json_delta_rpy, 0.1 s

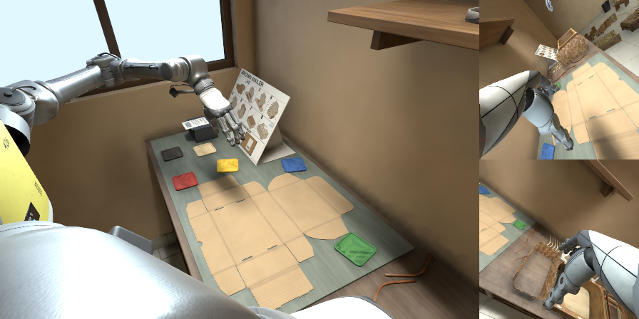R 441 -511 404, 0 0 -100, 100 0 0, 104, tips 9 -10 133, 25 112 135, 7 113 135, -11 113 131. L 611 165 246, 15 -13 -98, -18 97 -16, 104, tips 9 10 133, 25 -112 135, 6 -113 135, -11 -113 131. Base. Camera 362 -557 690, 31 76 -58, 91 -42 -6

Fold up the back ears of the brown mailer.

{"left": {"position": {"x": -7.0, "y": 0.2, "z": -2.1}, "rotation": {"roll": 0.1, "pitch": 2.2, "yaw": -0.7}}}
